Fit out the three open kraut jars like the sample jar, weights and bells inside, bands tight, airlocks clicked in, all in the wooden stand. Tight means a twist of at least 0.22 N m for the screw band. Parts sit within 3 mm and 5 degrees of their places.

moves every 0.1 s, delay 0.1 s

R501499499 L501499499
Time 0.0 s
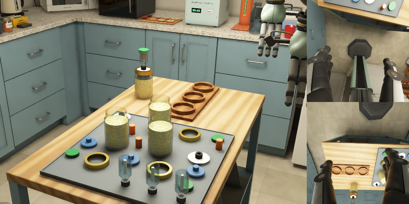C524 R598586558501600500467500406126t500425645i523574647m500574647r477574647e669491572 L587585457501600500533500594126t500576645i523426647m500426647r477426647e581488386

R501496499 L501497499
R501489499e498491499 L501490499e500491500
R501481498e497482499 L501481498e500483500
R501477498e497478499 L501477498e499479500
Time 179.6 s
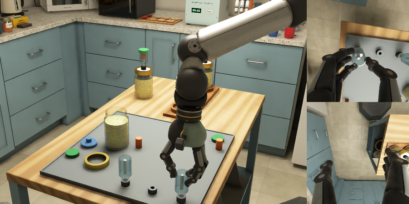C524 R606575693501600500466500406126t500425645i523574647m500574647r477574647e677480706 L518636441496599488407501537031t500525645i523483647m500477647r477494647e585539480

Lt500477491i500515495m500513496r500508495
Lt500485495i500512496m500509497r500503498
L502497501t500488496i500511496
L502492501i500512496
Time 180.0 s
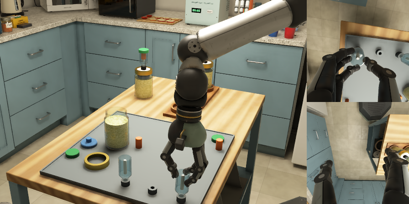C524 R606575693501600500466500406126t500425645i523574647m500574647r477574647e677480706 L518636441496599488407501537026t500522644i523483647m500478646r477500643e585539480

L502485501
L503475503
L504467507
L505461518
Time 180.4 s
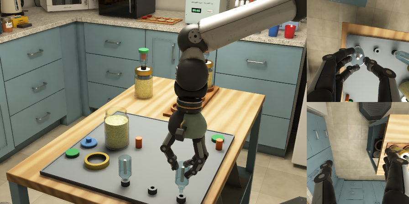C524 R606575693501600500466500406126t500425645i523574647m500574647r477574647e677480706 L518629441496599488407501537026t500522644i523483647m500478646r477500643e587534477

L506461529
L506465539t500486495i500513496m500510497r500501500
L506469545500500499500t500483494i500514495m500512497
L507474549t500481492i500515494m500513496r500503499
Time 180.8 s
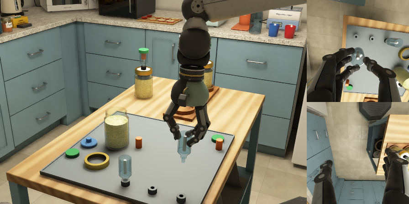C524 R607574693501600500466500406126t500425645i523574647m500574647r477574647e677480706 L519615452495599488407500537026t500522644i523483647m500478646r477500643e593524469

L507478550e500487502
L507480551e497485506
L508482551t500482493i500516494e494484510
L508485551t500485494i500515494m500512496r500499500e492484513
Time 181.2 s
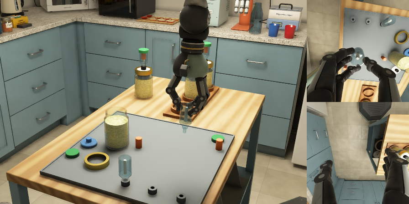C524 R606575693501600500466500406126t500425645i523574647m500574647r477574647e677480706 L521605477496599488407500537025t500521644i523483647m500478646r477503642e594518468

L508486552t500486495i500514495r500498501e490485516
L508488553t500488496i500513495m500510497r500497501e488483520
L509489553t500489496e487485522
L509490554i500512496e486485525
